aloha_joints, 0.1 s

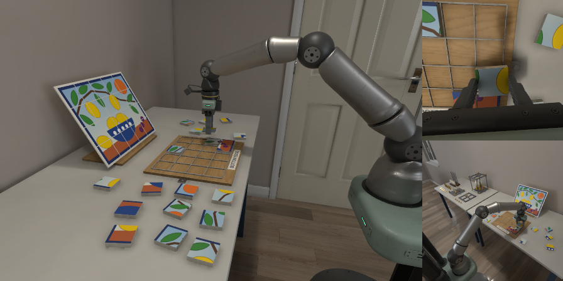R joints 3 45 -18 67 13 70 -27, 663 -144 71, 0 0 -100, 12 -99 0, 53. Torso joints 406. Base. Camera 445 789 415, 20 -90 -38, -97 -23 2
[0.059, 0.779, -0.306, 1.169, 0.223, 1.225, -0.477, 0.48, 0.406, 0.000, 0.000, 0.000]

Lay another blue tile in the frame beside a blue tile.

[-0.036, 0.807, -0.319, 1.124, 0.243, 1.247, -0.330, 0.36, 0.406, 0.000, 0.000, 0.000]
